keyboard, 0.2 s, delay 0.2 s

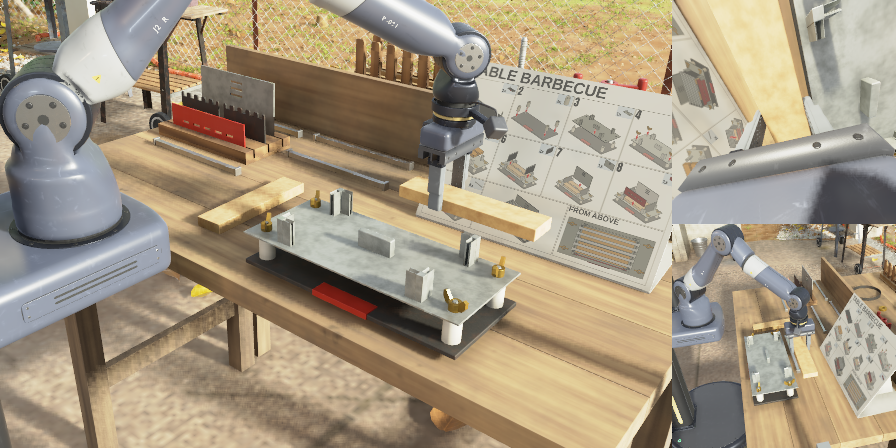R 179 458 1014, 0 100 1, -64 1 -77, 54. Base. Camera 582, 1 45 89, 100 -2 0

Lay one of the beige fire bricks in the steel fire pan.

> a43 r9 s9 x10
